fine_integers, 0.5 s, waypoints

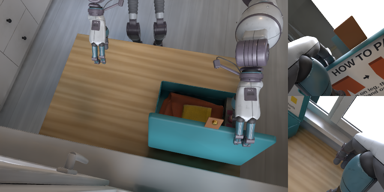R 657 -180 1008, 18 -2 -98, 98 -12 18, 65, tips 21 16 153, 30 101 155, 6 101 155. L 1051 310 1141, 49 3 -87, -87 12 -48, 50, tips 21 -23 153, 30 -94 155, 6 -93 154. Camera 1217 38 1873, -37 -4 -93, 0 100 -4
65731,-18042,100811,22484,19826,1801,6480,2080,1560,15313,3017,10080,15484,552,10081,15459,105121,31031,114115,-18091,20137,-4356,5007,2135,-2257,15306,2976,-9352,15454,605,-9256,15417

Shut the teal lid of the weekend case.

65749,-18043,100790,22483,19821,1797,6483,2089,1540,15313,3014,10102,15485,554,10098,15461,103851,31266,113923,-18080,20118,-4414,5017,2125,-2280,15305,2979,-9356,15454,604,-9355,15417
